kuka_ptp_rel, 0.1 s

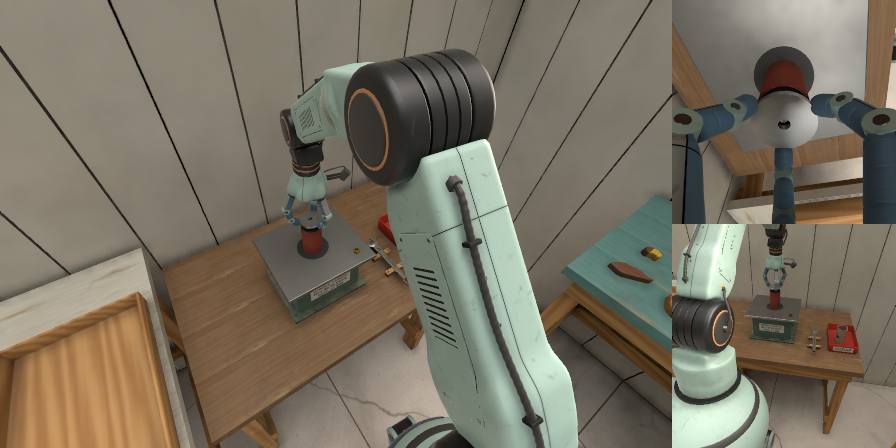R joints 4 29 86 1 56 -144, 541 -34 279, 0 0 -100, -76 65 0, 51, tips 0 -33 146, 29 17 146, -30 17 146. Torso joints 271. Base. Camera 43 171 820, 60 -34 -73, -49 -87 0

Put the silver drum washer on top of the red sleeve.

PTP_REL {A1 -0.03, A2 0.21, A3 0.10, A4 0.01, A5 -0.32, A6 0.02}
GRIP(36.4)
